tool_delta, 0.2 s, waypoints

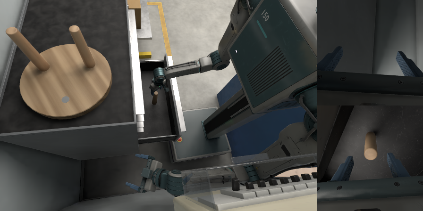R 87 1042 567, 0 100 0, -72 0 -69, 69. L -33 768 22, -77 59 22, -28 0 -96, 110. Camera 1251, 9 91 40, 100 -10 0

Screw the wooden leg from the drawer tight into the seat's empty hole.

R500501521500500500490 L500500500
